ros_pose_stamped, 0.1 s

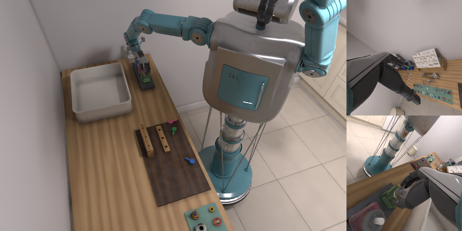R -36 -633 121, 1 -1 -100, 43 90 0, 42, tips 16 18 125, 24 74 125, 7 75 125. L 415 60 867, 19 0 -98, -98 0 -19, 96, tips 15 12 123, 21 -106 124, 4 -106 125. Base. Camera 1007 134 1133, -59 -31 -75, -47 88 0
right_pose: {position: {x: -0.0362, y: -0.6327, z: 0.1215}, orientation: {x: 0.220, y: 0.976, z: -0.003, w: 0.006}}
right_gripper: {position: 0.0415}
right_thumb: {thumb_x: 0.0156, thumb_y: 0.0182, thumb_z: 0.1245}
right_index: {index_x: 0.0238, index_y: 0.0744, index_z: 0.1254}
right_middle: {middle_x: 0.0067, middle_y: 0.0750, middle_z: 0.1250}
left_pose: {position: {x: 0.4152, y: 0.0600, z: 0.8669}, orientation: {x: -0.704, y: 0.704, z: -0.066, w: 0.066}}
left_gripper: {position: 0.0960}
left_thumb: {thumb_x: 0.0152, thumb_y: 0.0120, thumb_z: 0.1231}
left_index: {index_x: 0.0212, index_y: -0.1057, index_z: 0.1242}
left_middle: {middle_x: 0.0041, middle_y: -0.1062, middle_z: 0.1253}
base: {forward: 0.0000, left: 0.0000, turn_left: 0.000}

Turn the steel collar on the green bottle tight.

right_pose: {position: {x: -0.0373, y: -0.6330, z: 0.1214}, orientation: {x: 0.091, y: 0.996, z: 0.001, w: 0.003}}
right_thumb: {thumb_x: 0.0157, thumb_y: 0.0174, thumb_z: 0.1246}
right_index: {index_x: 0.0237, index_y: 0.0739, index_z: 0.1255}
right_middle: {middle_x: 0.0066, middle_y: 0.0752, middle_z: 0.1249}
left_pose: {position: {x: 0.4152, y: 0.0601, z: 0.8669}, orientation: {x: -0.704, y: 0.704, z: -0.066, w: 0.066}}
